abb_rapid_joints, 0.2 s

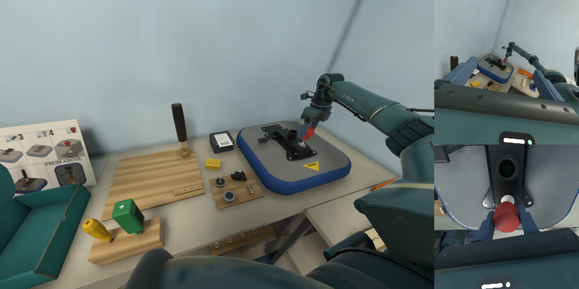R joints 80 69 -72 58 -98 97 -19, 465 -590 210, -1 0 -100, 13 -99 0, 45. L joints 58 55 -1 111 -53 72 -6, 376 207 581, 25 -97 -7, -96 -25 15, 110. Torso joints 431. Base. Head -21 39. Camera 109 -30 570, 73 -27 -63, -35 -94 0
T_ROB_R: MoveAbsJ [80.2,68.7,-71.7,58.2,-97.9,96.6,-19.2], vmax, fine, tool0;
T_ROB_R: g_MoveTo 44.8;
T_ROB_L: MoveAbsJ [57.7,54.8,-0.8,110.8,-52.6,72.1,-6.5], vmax, fine, tool0;
T_ROB_L: g_MoveTo 110.0;
Set_torso [430.8];
Set_base [0.0,0.0,0.0];
Set_head [-20.7,39.0];

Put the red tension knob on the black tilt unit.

T_ROB_R: MoveAbsJ [79.6,68.6,-71.8,57.9,-97.8,95.9,-19.4], vmax, fine, tool0;
T_ROB_R: g_MoveTo 37.0;
Set_base [0.0,-0.2,0.0];
